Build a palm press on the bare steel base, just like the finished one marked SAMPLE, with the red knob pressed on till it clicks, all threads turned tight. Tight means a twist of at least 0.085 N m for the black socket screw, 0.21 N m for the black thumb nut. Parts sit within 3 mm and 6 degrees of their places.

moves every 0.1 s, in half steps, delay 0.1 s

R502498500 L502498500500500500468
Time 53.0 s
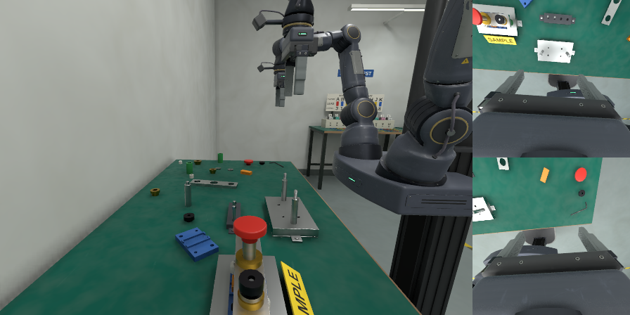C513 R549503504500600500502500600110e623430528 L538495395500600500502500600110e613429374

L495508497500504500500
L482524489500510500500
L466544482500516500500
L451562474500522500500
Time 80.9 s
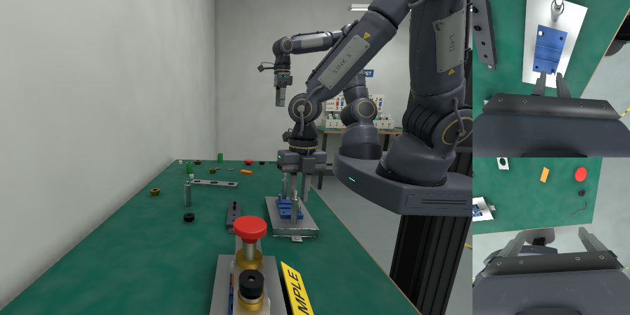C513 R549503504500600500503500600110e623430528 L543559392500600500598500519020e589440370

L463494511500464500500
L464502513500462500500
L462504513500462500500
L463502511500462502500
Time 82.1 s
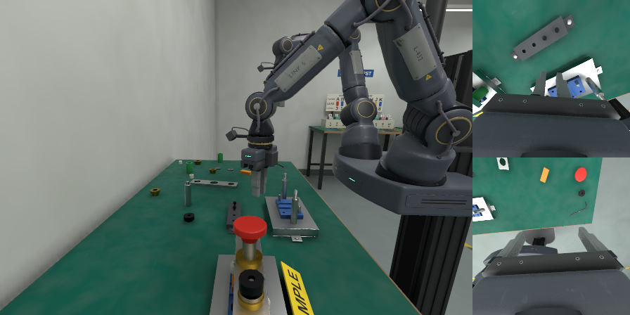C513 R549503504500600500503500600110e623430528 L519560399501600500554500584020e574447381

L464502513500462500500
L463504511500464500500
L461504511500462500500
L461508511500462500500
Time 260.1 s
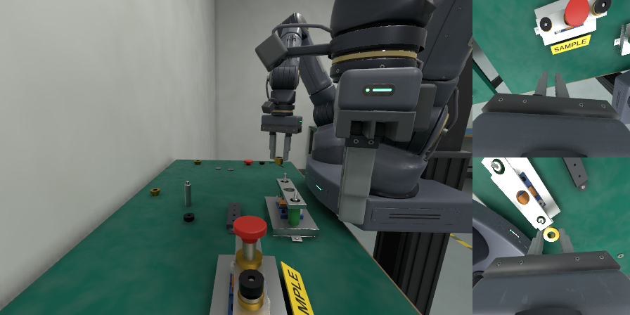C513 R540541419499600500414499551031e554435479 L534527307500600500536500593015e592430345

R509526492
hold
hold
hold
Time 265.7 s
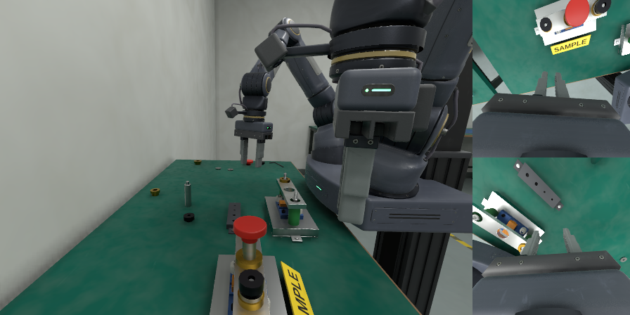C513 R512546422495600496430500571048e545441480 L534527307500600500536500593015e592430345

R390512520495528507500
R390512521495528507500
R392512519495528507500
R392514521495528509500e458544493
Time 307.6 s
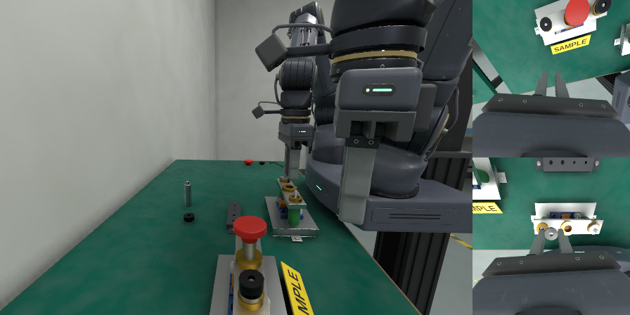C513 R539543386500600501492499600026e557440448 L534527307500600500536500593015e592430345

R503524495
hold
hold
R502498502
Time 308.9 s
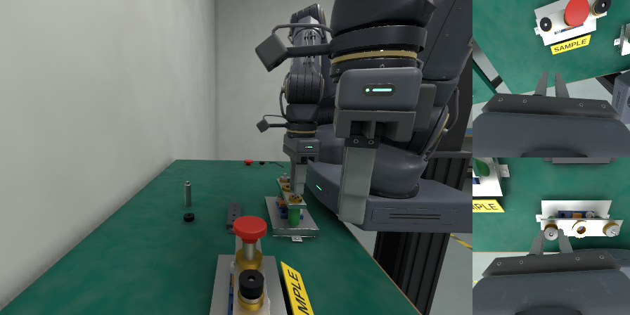C513 R541551383500600500492500600026e556443442 L534527307500600500536500593015e592430345

R502510502
R502510502
R502508502
R500508502
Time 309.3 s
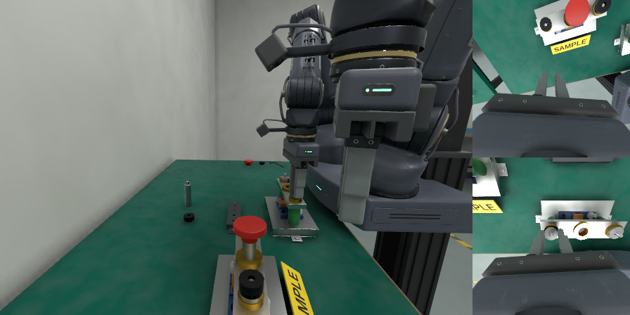C513 R541553383500600500492500600026e556444441 L534527307500600500536500593015e592430345

hold
R502498502
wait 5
R500498502500500500520
hold
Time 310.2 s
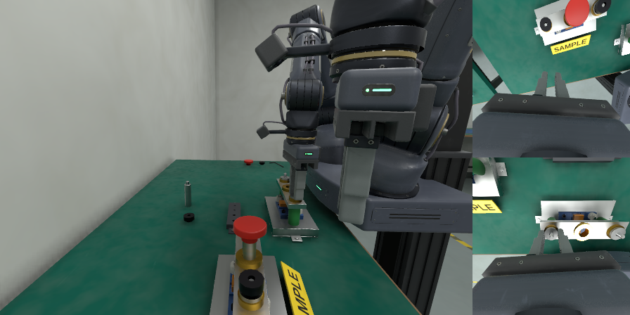C513 R541554383500600500492500600026e556444441 L534527307500600500536500593015e592430345

hold
R502500502
hold
hold
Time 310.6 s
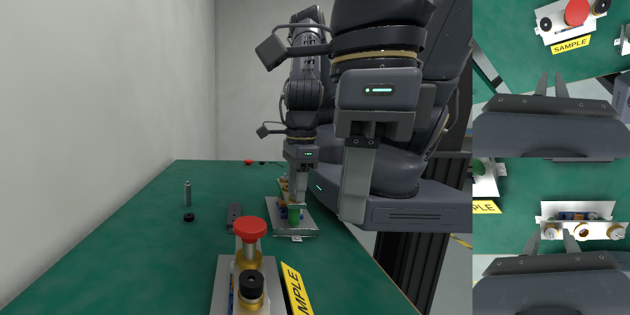C513 R541554383500600500492500600046e556445441 L534527307500600500536500593015e592430345

hold
R502486502
R502466502
R491456504500492500500
R468460506500482500500
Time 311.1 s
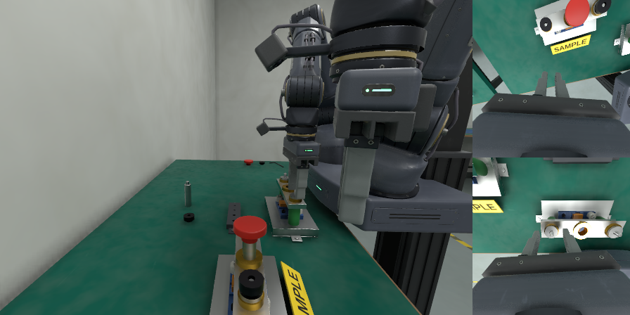C513 R541551383500600500492500600046e557443442 L534527307500600500536500593015e592430345

R449478509500474500500
R437502511500468500500
R429516513500464500500
R429520513500462500500
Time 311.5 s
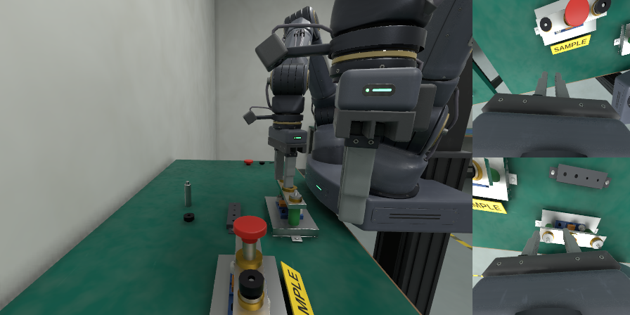C513 R531547384500600500475500597046e551444446 L534527307500600500536500593015e592430345

R429520513500464500500
R427522515500464502500
R429520513498462502500
R429520513498462500500
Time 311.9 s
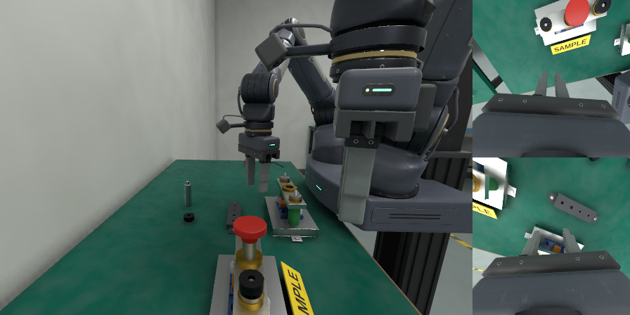C513 R515551387500600501450500586046e542451448 L534527307500600500536500593015e592430346

R429520513500464500500
R429522513500464500500
R429520513500462502500
R429520515498462502500
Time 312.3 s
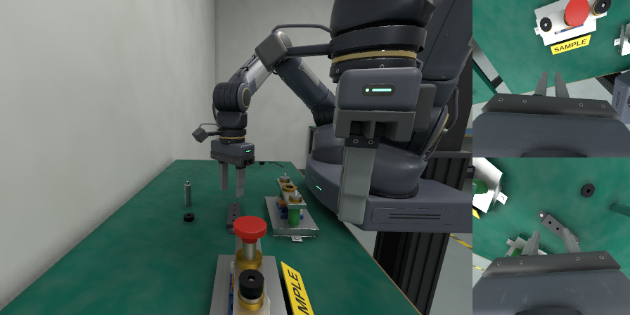C513 R500556389501600500428500569046e533460450 L534527307500600500536500593015e592430346

R431520514498464502500
R429520513500464500500
R429522513500462500500
R431528512500464500500
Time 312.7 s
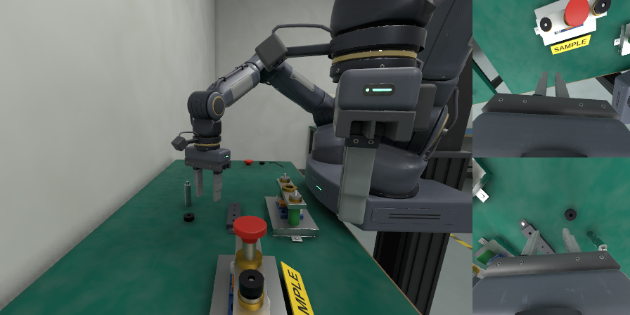C513 R482561392501600500410500544046e524474450 L534527307500600500536500593015e592430346

R445534510500472502500
R470540505500484502500
R491532504
R498514502498498502500
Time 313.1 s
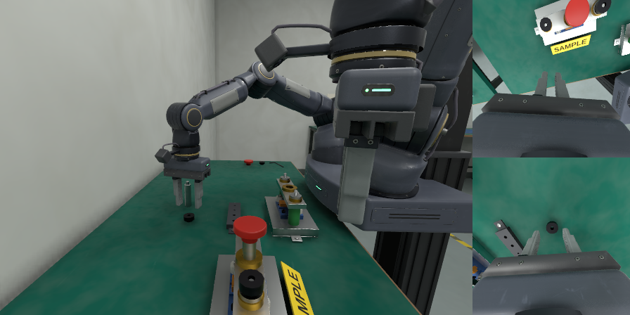C513 R473568394501600500404500528046e521482449 L534527307500600500536500593015e592430346

hold
hold
R502498502500500500500
hold
R502506502
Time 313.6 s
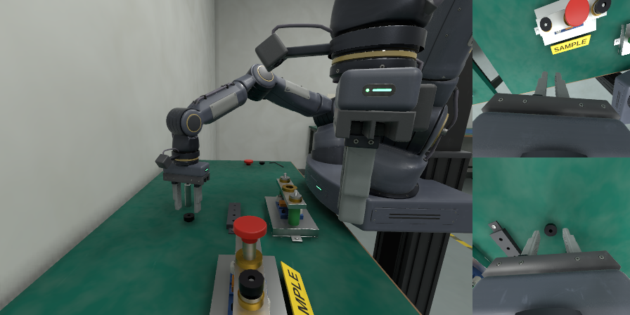C513 R472570394500600500404500527046e521483449 L534527307500600500536500593015e592430346

R505520503
R505528503
R505528503
R502522502
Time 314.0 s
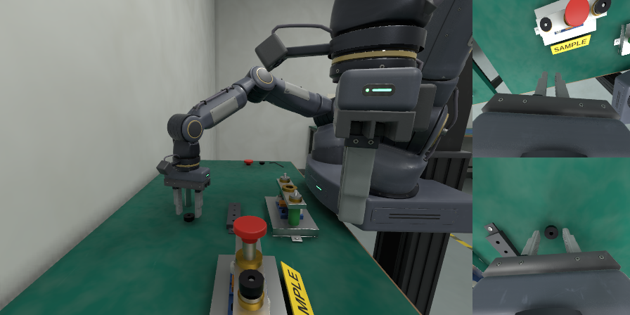C513 R473575394500600500404500527046e521486448 L534527307500600500536500593015e592430346

hold
hold
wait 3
R503498504
hold
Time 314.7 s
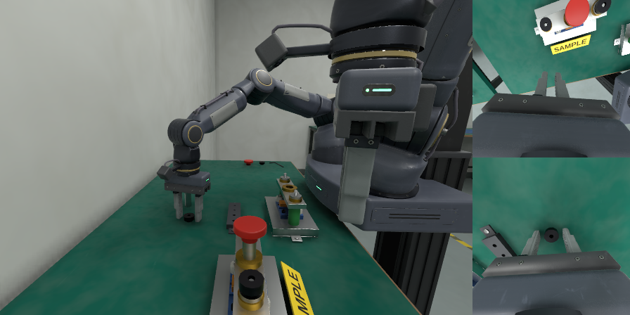C513 R473577394500600500404500527046e520486448 L534527307500600500536500593015e592430346

hold
hold
R500498502500500500460
R500498502500500500460
R502498502500500500460
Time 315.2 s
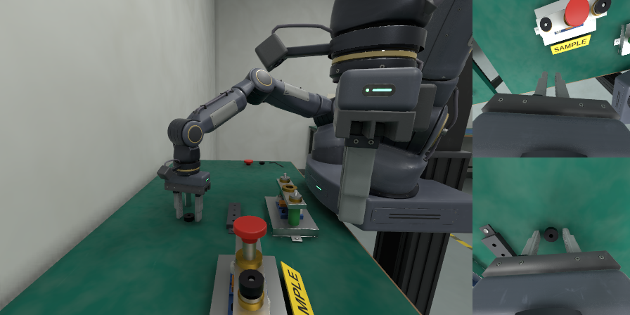C513 R473577394500600500404500527046e520486448 L534527307500600500536500593015e592430346

hold
hold
hold
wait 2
R502498502500500500463
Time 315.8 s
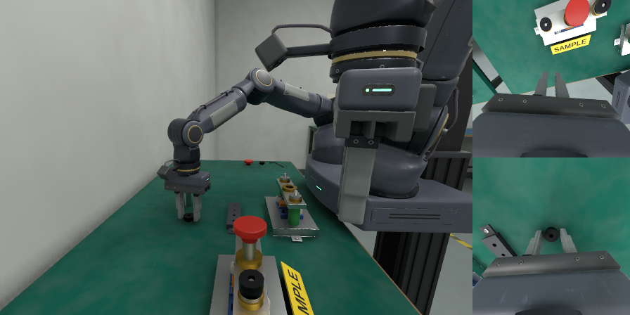C513 R473577394500600500404500527030e520486448 L534527307500600500536500593015e592430346

hold
hold
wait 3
R505478503
R511456506500496500500
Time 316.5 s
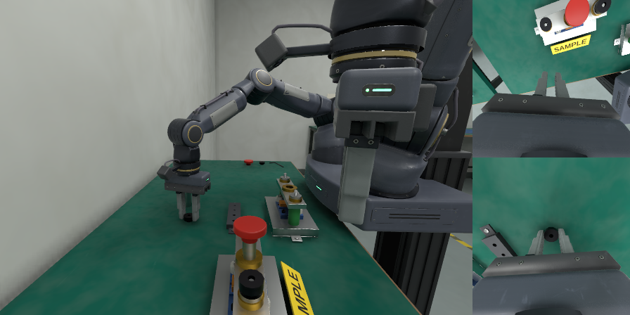C513 R473575394500600500404500527029e521485449 L534527307500600500536500593015e592430346

R535444514500486500500e508446531
R563446521500476500500e512430545
R582450528500468500500
R589458531500466500500
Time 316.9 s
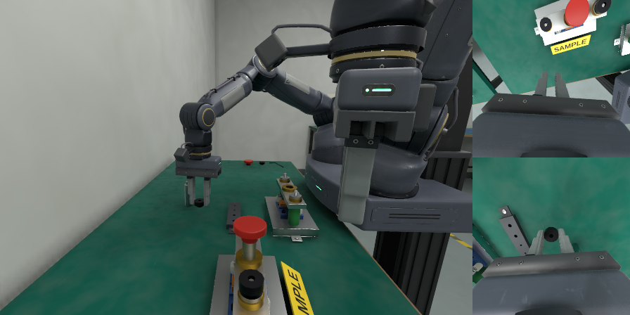C513 R482565397499600500401499515029e522475454 L534527307500600500536500593015e592430346

R591460533500464498500
R595458534500462498500
R595458534500464498500
R593460534500464500500
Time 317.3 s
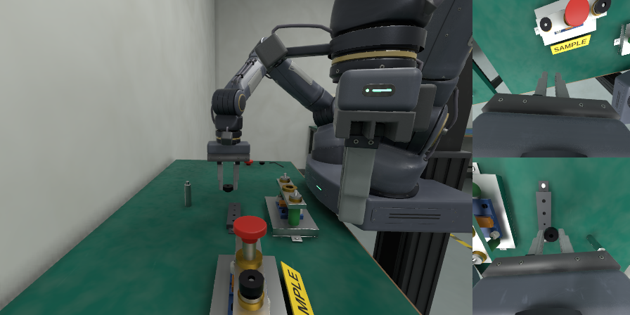C513 R504556405500600500401499485029e530456467 L534527307500600500536500593015e592430345

R591462533502464500500
R591460533502464500500
R593460532500464498500
R593462532500464498500e534466543
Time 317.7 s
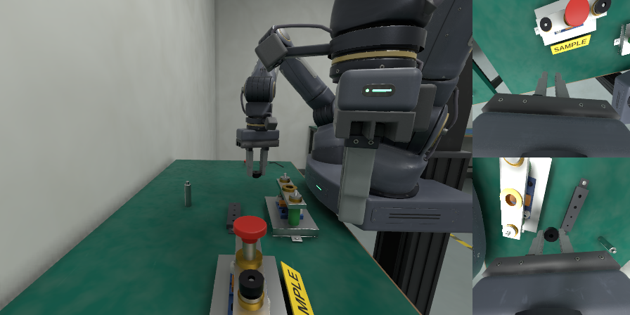C513 R523548411499600500409499459029e539446475 L534527307500600500536500593015e592430345

R593466532500464498500
R584474530500466500500
R558500520500476500500
R530524511502490498500
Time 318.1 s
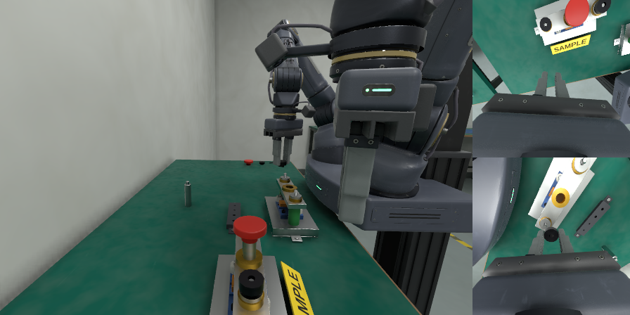C513 R539543417499600499420499440029e545441481 L534527307500600500536500593015e592430345

R511522504
hold
R502500502
hold
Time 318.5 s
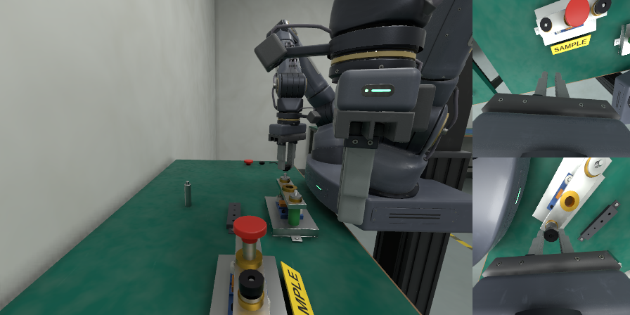C513 R541546417500600500421500438029e544441480 L534527307500600500536500593015e592430345

hold
R500502502
R500508502
R502510502
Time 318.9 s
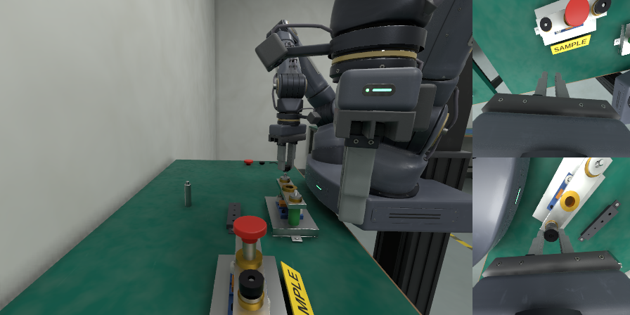C513 R541547417500600500421500438029e544442480 L534527307500600500536500593015e592430345

R502510502
R502510502
R502510502
R502510502
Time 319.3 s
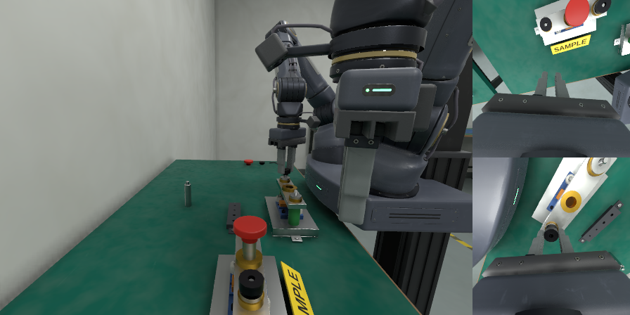C513 R541550417500600500421500438029e543443478 L534527307500600500536500593015e592430345

R500508502
R502498502
hold
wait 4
R502498502500506500500
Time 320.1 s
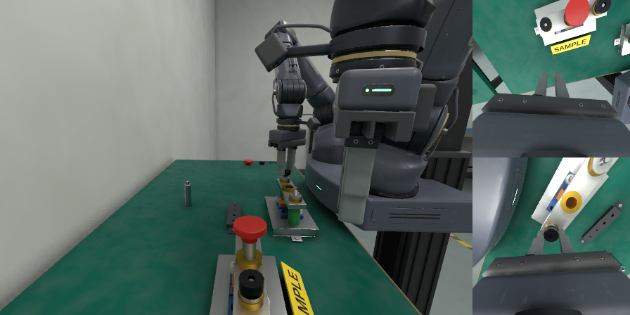C513 R541551417500600500421500438029e543443478 L534527307500600500536500593015e592430345

R502498502500544500500
R502498502500586500500
R502498502500606500500
R502498502500612500500
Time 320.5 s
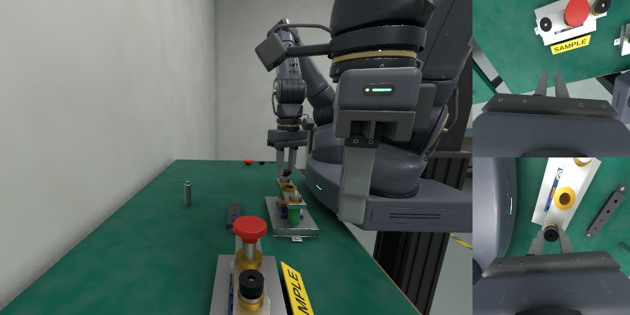C513 R541551417500600500406500465029e545441476 L534527307500600500536500593015e592430345

R502498502500610500500
R502498502500610500500
R502498502500612500500
R502498502500610500500
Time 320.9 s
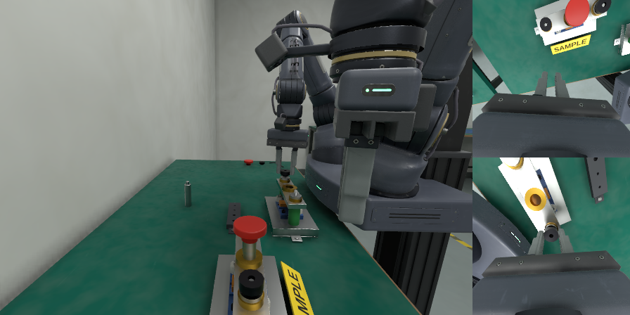C513 R541551417500600500411500545029e552436471 L534527307500600500536500593015e592430345

R502498502500612500500
R502498502500608500500
R502498502500610500500
R502498502500610500500
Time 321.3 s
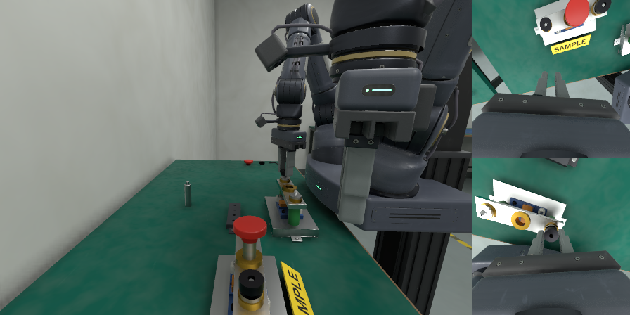C513 R541551417500600500472500596029e559433466 L534527307500600500536500593015e592430345

R502498502500610500500
R502498502500608500500
R502498502500610500500e528494477
R502498502500608500500
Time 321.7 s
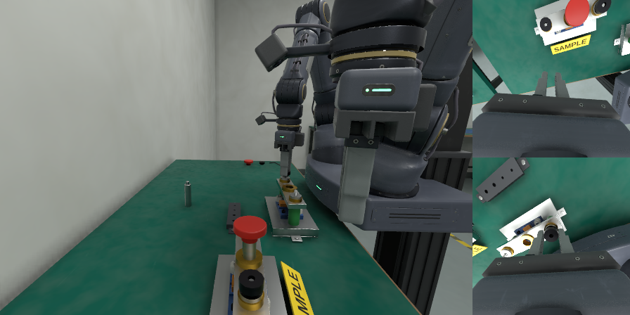C513 R541551417500600500551500586029e566431460 L534527307500600500536500593015e592430345

R502498502500610500500
R502498502500604500500
R500498502500566500500
R500498502500524500500
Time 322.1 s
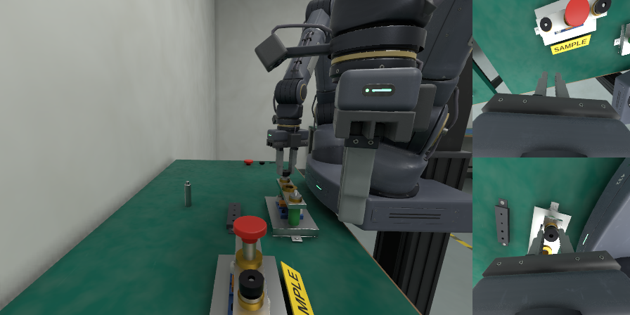C513 R541551417500600500597500524029e572431455 L534527307500600500536500593015e592430345

hold
hold
R502498502500500500510
R502498502500500500508
hold
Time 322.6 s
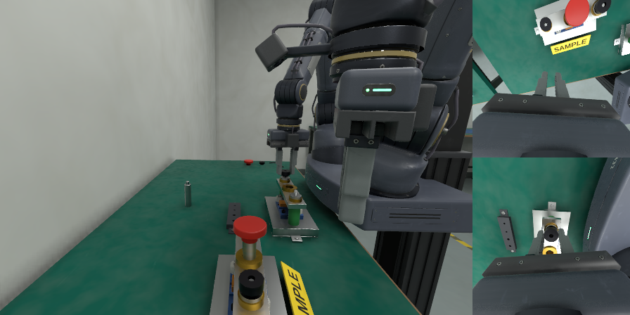C513 R541551417500600500599500514029e573431454 L534527307500600500536500593015e592430345

hold
hold
hold
R500500502500492500500
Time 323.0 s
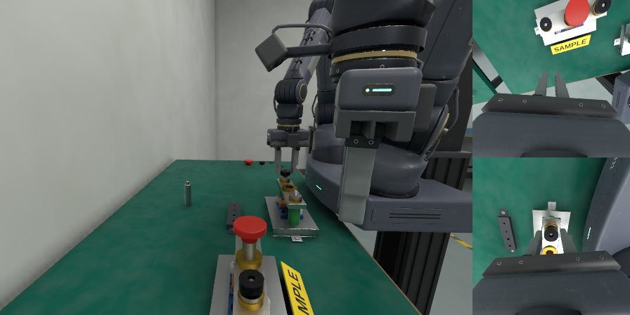C513 R541551417500600500599500514037e573431454 L534527307500600500536500593015e592430345

R500500502500456500500
R502500502500416500500
R503498504500396500500
R503498504500392500500
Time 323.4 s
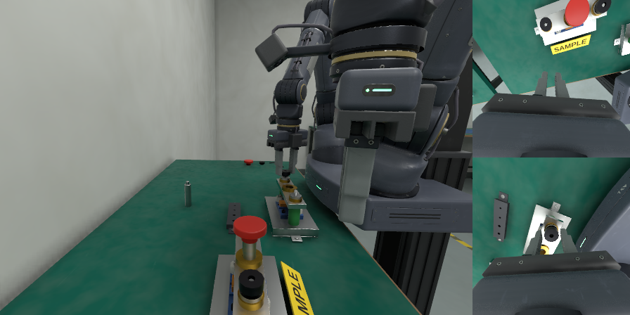C513 R541551417500600500585500552037e570431456 L534527307500600500536500593015e592430345

R502500502500392500500
R502500502500392500500
R500498502500392500500e463510531
R500498502500392500500
